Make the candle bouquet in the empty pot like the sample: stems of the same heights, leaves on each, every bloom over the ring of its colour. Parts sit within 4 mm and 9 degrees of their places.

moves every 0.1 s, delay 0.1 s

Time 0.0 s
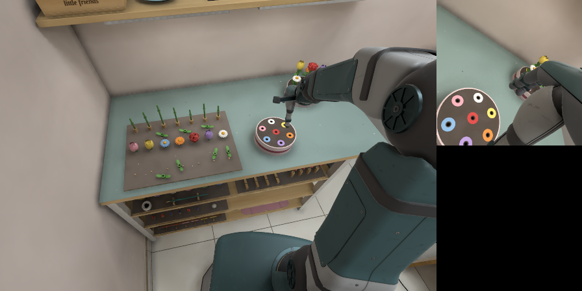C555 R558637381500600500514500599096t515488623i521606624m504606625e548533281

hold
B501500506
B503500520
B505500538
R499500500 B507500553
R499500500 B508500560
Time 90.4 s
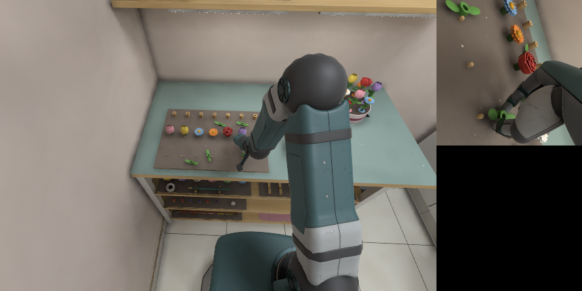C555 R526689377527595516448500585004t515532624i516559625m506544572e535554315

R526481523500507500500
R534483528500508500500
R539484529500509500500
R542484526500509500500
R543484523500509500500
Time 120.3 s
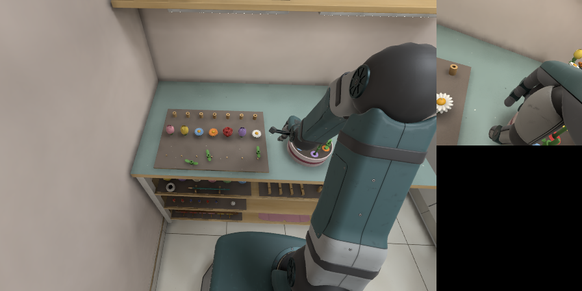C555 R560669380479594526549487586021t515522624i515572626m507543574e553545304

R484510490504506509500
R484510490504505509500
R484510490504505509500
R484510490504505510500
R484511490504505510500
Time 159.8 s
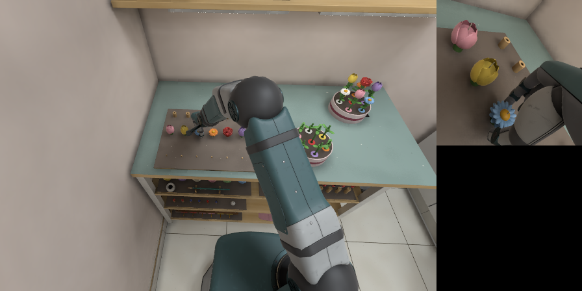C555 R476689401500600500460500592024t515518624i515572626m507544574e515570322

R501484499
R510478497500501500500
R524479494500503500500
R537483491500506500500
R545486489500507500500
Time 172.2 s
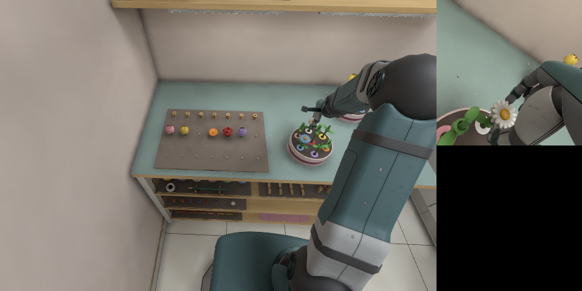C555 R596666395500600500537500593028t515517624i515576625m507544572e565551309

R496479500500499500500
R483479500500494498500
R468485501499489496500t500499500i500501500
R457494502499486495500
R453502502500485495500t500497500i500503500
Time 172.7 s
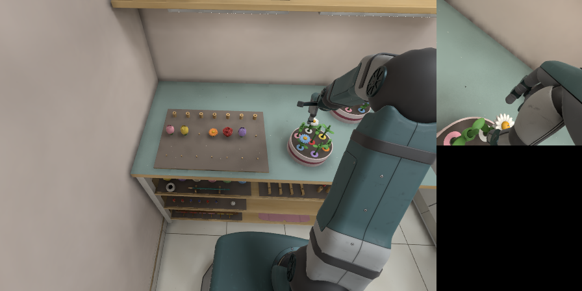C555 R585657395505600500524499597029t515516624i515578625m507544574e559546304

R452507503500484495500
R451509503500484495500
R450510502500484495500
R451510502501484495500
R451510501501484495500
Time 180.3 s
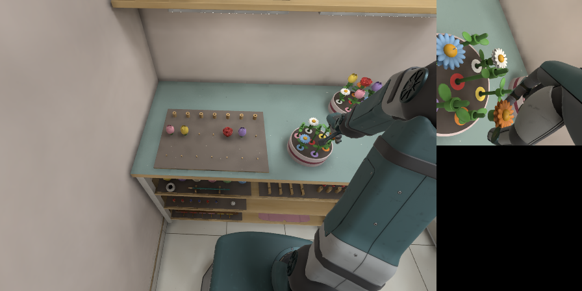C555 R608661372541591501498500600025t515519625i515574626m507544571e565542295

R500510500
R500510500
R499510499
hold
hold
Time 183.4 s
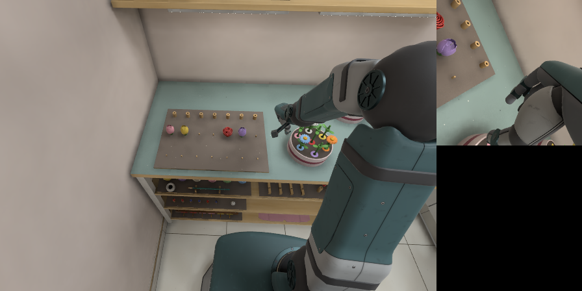C555 R554656382526596509474498596029t515516625i515577626m506543574e546538294

R447507509499493504500
R446508509499494504500
R446508509499494505500
R446508509499494504500
R447507509499494504500
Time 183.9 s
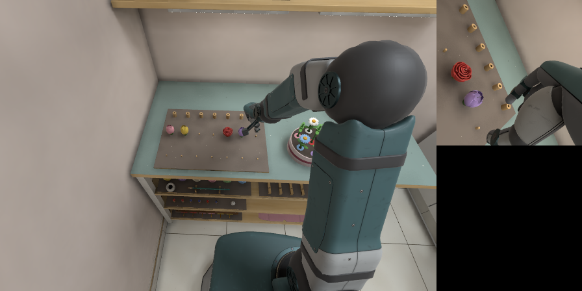C555 R526661387518598510462497593029t515516625i515577626m506543574e538542301

R447507509499495504500
R447507509498495504500
R447508509498495503500
R447508509498495503500
R447507508498496504500
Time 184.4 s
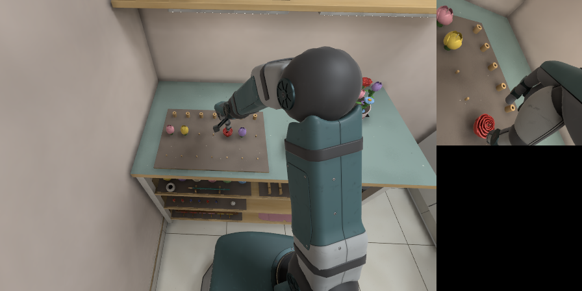C555 R498665392511599508453498589029t515516625i515577626m506543574e527549308

R448507508499497504500
R448508508498497503500
R447508509498497503500
R447507509498497503500
R448507508498497503500
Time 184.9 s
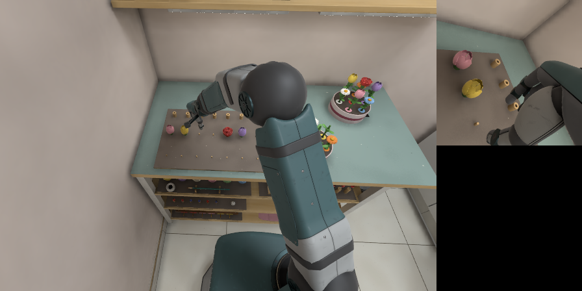C555 R470669398505600504448499585029t515516625i515577626m506543574e514560314

R449507508498498503500
R452507508498499503500
R460506507499499503500
R471504505500499502500
R485502502
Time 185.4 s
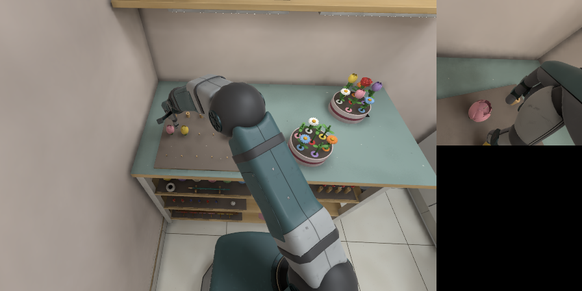C555 R446673402501600500445500584029t515516625i515577626m506543574e504572318

hold
hold
R500499499500500500500
hold
hold
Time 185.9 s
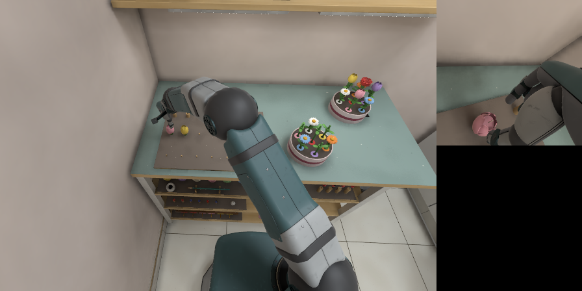C555 R444673402500600500445500583029t515516625i515577626m506543574e504573318

R501507501
R501515501
R500521501
R500523500
R500521500
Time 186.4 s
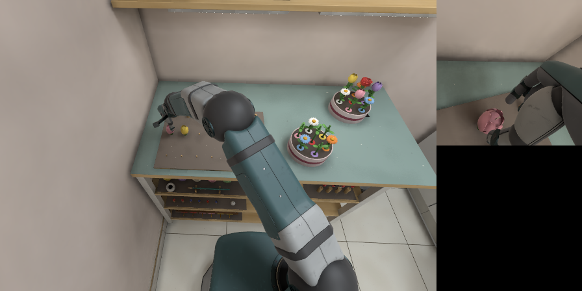C555 R444681402500600500445500584029t515516625i515577626m506543574e502578320

R500516500
R500509500
hold
hold
Rt500505500i500494500
hold
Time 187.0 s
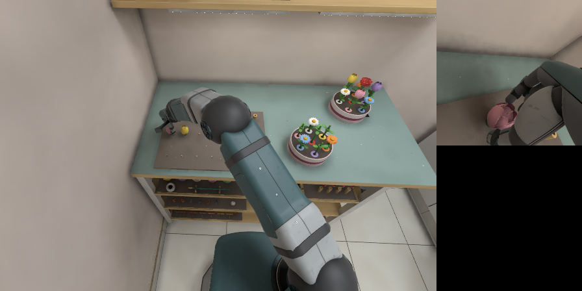C555 R444686402500600500445500584028t515517625i515576626m506543574e502580321

Rt500506500i500494500
Rt500505500i500494500
Rt500505500i500494500
Rt500505500i500494500
Rt500503499i500497499
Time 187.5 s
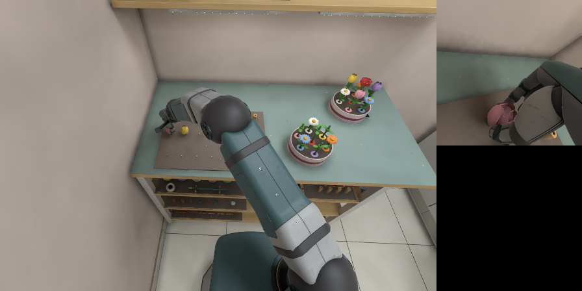C555 R444686402500600500445500584017t515524625i515569626m506543574e502580321

Ri500497499m500500498
R501498500
R501488500m500500497
R503476500
R511468499500502500500
R522467498500503500500
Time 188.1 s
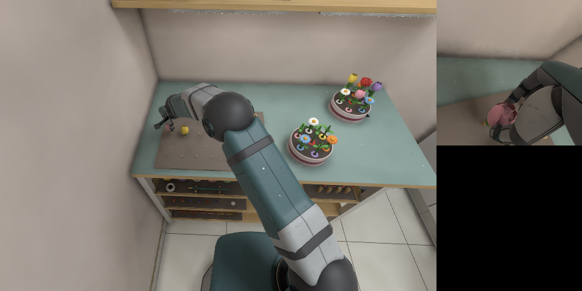C555 R446677402500600500446500584018t515523624i515569626m506544571e504574319

R536473496500505500500
R548482495500507500500
R554488495499508500500
R556490496499508499500
R556491496500508499500
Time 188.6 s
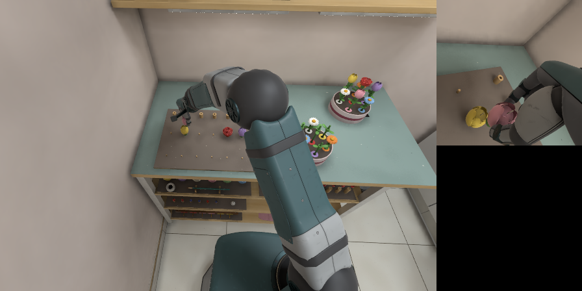C555 R470667400500600500457500590018t515523624i515569626m506543571e516559314

R557491496500509500500
R557492495500509500500
R557492495499509499500
R557491496499510499500
R558491496500510500500
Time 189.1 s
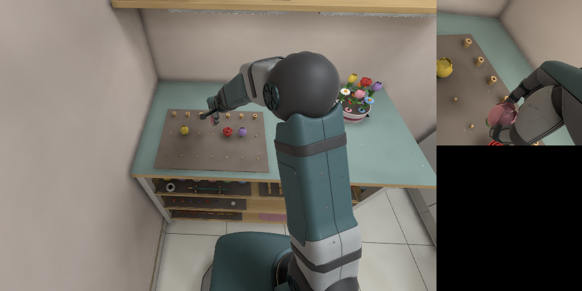C555 R500662397500600500473500596018t515523624i515569626m506543571e529549308

R558491496500510500500
R558491496500510499500
R558491495499511499500
R558491495499511500500
R558491495500511500500
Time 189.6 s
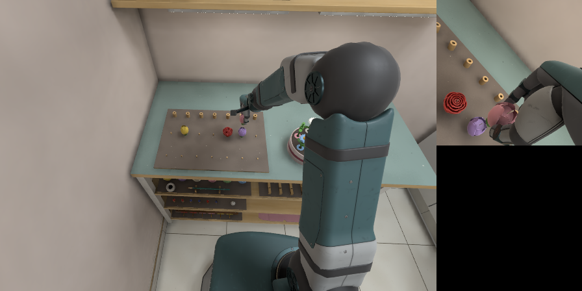C555 R530658394500600500493500600018t515523624i515569626m506543571e541543303

R558492496500511500500
R558492496500511500500
R558491495500512500500
R558491494500512500500
R558491494499511499500
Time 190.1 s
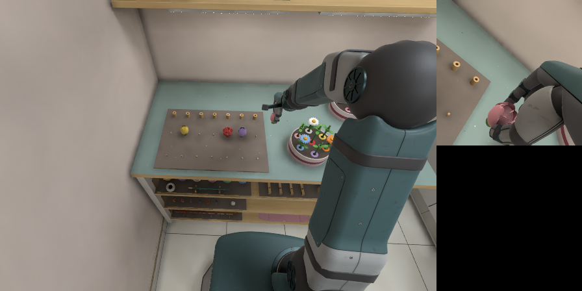C555 R559653391499600500515500599018t515523624i515569626m506543571e550541298

R558491495500511499500
R555492495500511500500
R545494495500509500500
R534496496500506499500
R519498498500503499500
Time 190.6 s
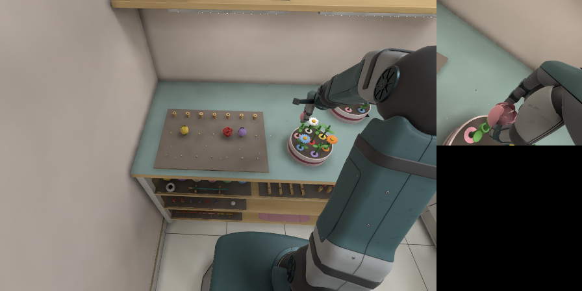C555 R584650389500600500532500595018t515523624i515569626m506543571e557540296

hold
hold
hold
R496505501500499500500
R492510503500498500500
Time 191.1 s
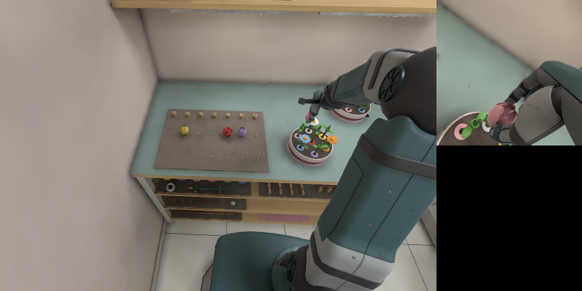C555 R585650389500600500532500595018t515523624i515569626m506543571e558541296

R494512502
R498511500
R498509498
R497508497
hold
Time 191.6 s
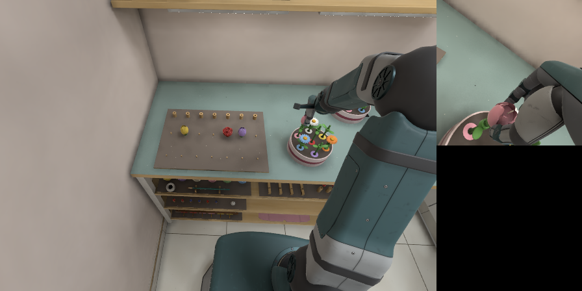C555 R583656389500600500531500595018t515523624i515569626m506543571e558542299

hold
R500500500
hold
Rt500502500
Rt500501500i500499500
Rt500499500i500501500
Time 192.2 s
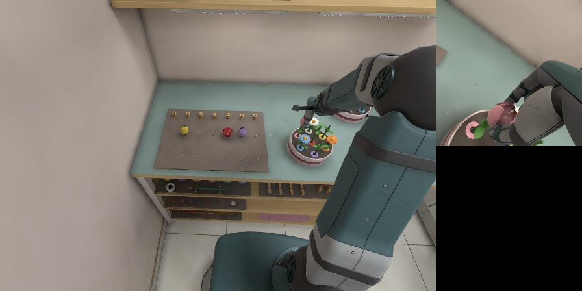C555 R583656388500600500531500595018t515523625i515569626m506543571e558542299

Rt500497500i500504500
Rt500495500i500505500
Ri500505500
Rt500498500m500500502
hold
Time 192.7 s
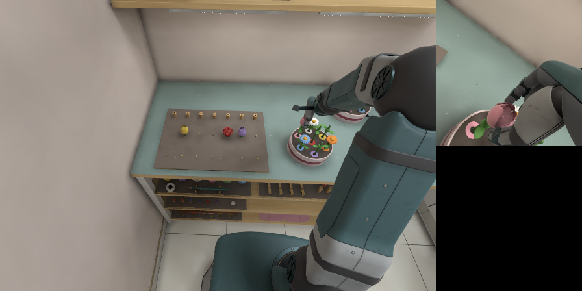C555 R583656388500600500531500595026t515518625i515574626m506543571e558542299

R500498500m500500502
R500488500t501501500i500499500m500500502
R499477500
R492475501500498500500
R482481503500496500500t500498500i500502500
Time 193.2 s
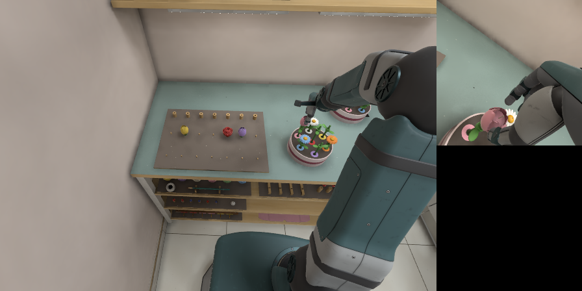C555 R581648389500600500530500596025t515519625i515574626m506543574e556540295

R468496506500493500500
R458510507500491500500
R451519508500490500500
R448521509500490500500
R448520509500490500500
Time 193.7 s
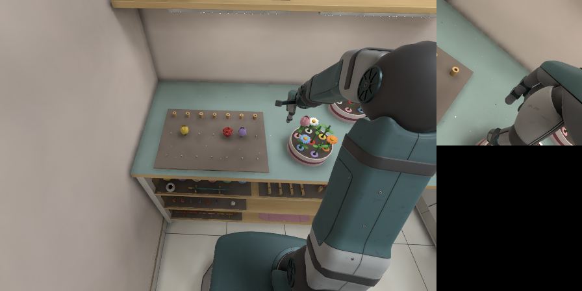C555 R560653392500600500514500599028t515517625i515576626m506543574e550541299

R447520509500489500500
R447520509500489500500
R448521509500490501500
R450521508500491501500
R456523507500492501500
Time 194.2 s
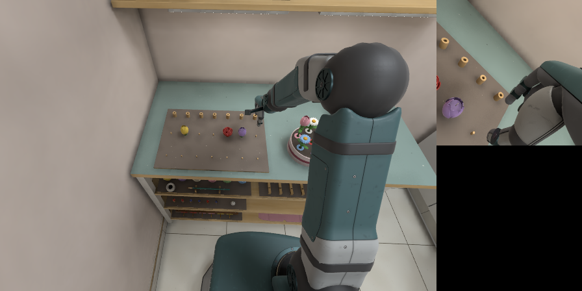C555 R533664397500600500494500600028t515517625i515576626m506543574e542547308

R470524504501495500500
R484523501500497500500
R494514500
hold
R499500500
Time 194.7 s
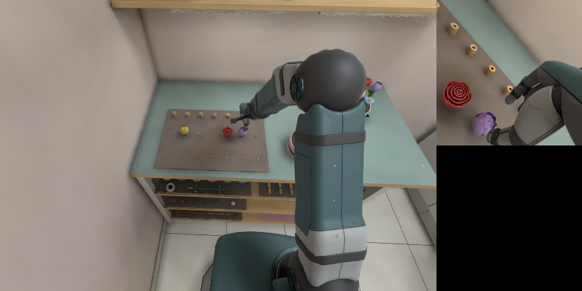C555 R525673398500600499489501599028t515517625i515576626m506543574e538553314

hold
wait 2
R500507500
R500514501
R500520501
R501523500
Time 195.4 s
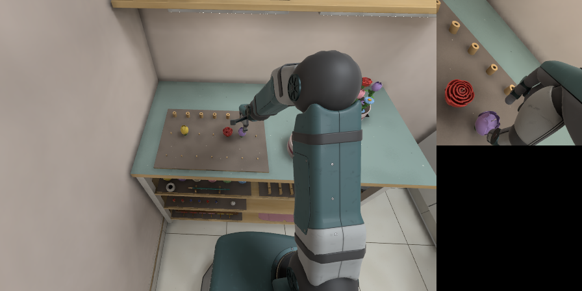C555 R525677399500600500489500599028t515517625i515576626m506543574e538556317

R501521500
R500516500
R500509500
R500503500
hold
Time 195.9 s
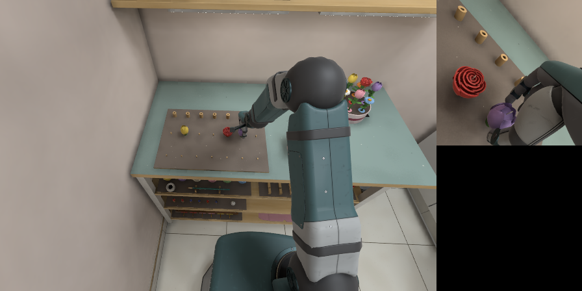C555 R525686399500600499489501599028t515517625i515576626m506543574e537560321

Rt500506500i500494500
hold
Ri500494500
Rt500505500i500494500
Rt500505500i500494500
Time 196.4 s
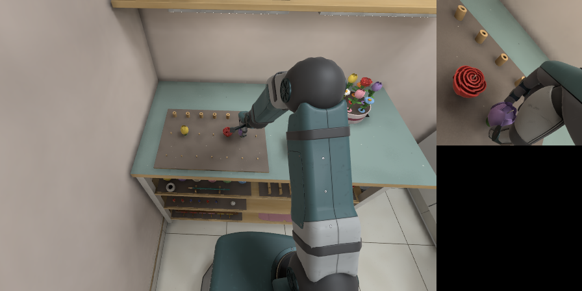C555 R525686399500600500489500599019t515523625i515571626m506543574e537560321

Rt500501500i500498500
R500498500t500502499i500497499m500500499
R501490499m500500498
R503480496501501500500t500505499i500495499m500500497
R511473487501502500500
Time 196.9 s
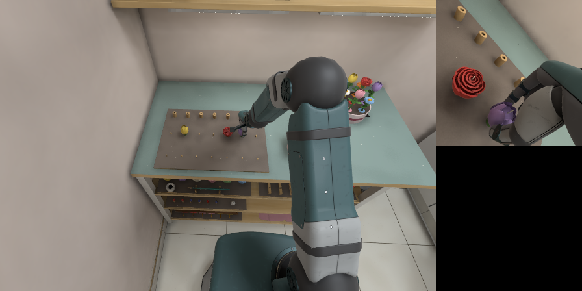C555 R525683398500600500489500599018t515523624i515569626m506543573e538557318

R520471477500504500500
R527471472499505500500
R531472471499506500500
R534474471499507500500
R537475472500508500500
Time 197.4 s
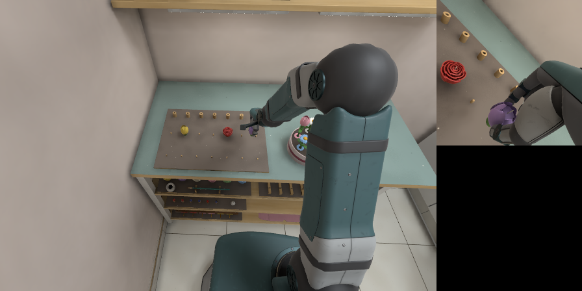C555 R537668386500600500498500600017t515524624i515569626m506543571e544543302

R539476474500509500500
R541477476499509500500
R543479478499510500500
R545480480499511500500
R548482482499512500500
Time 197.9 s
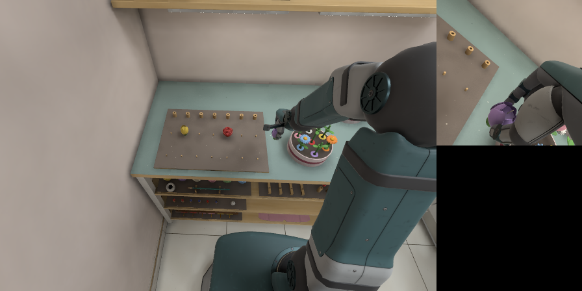C555 R558655372499600500515500599017t515524624i515569626m506543571e549535285

R550484485500512499500
R552487488500512499500
R553489490499512500500
R553492493499512500500
R551495496500511499500
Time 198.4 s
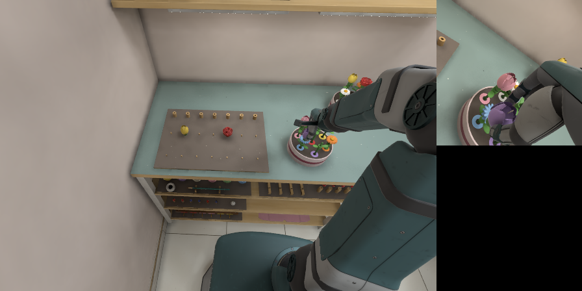C555 R583648366499600500537500593017t515524624i515569626m506543571e554533279

R540502498500508499500
R527507499500505499500
R515506499
R506502499500501500500
R502500499
